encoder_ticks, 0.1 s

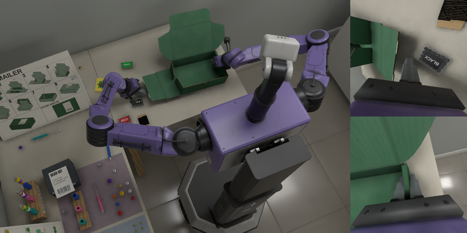R joints 77 46 76 117 -124 -72 -69, 511 -110 832, 55 12 -82, 0 -99 -14, 13. L joints 106 65 43 96 -27 -58 15, 475 280 833, 0 -59 -81, 0 81 -59, 0. Torso joints 746. Base. Camera -304 433 2321, 37 -15 -91, -37 -93 0
2924,2573,2916,3378,636,1229,1259,13,3256,2792,2540,3139,1746,1392,2216,0,746,0,0,2048

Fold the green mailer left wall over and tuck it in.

2919,2564,2910,3377,614,1212,1275,4,3229,2785,2569,3148,1778,1407,2200,0,747,0,0,2048
